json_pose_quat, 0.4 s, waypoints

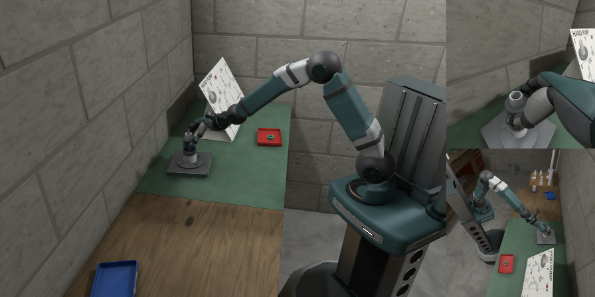R 462 -537 886, 67 -11 -73, -13 -99 3, 46, tips 15 15 125, 21 76 126, 4 76 125. Base. Camera 874 596 1572, -38 -77 -52, -90 44 0
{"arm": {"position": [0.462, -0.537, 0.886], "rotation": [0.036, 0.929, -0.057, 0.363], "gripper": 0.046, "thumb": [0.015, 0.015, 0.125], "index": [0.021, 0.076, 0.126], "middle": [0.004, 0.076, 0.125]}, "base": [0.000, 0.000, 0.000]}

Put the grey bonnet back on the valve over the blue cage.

{"arm": {"position": [0.462, -0.536, 0.888], "rotation": [0.034, 0.936, -0.045, 0.348], "gripper": 0.062, "thumb": [0.015, 0.008, 0.124], "index": [0.021, 0.085, 0.125], "middle": [0.004, 0.084, 0.125]}}
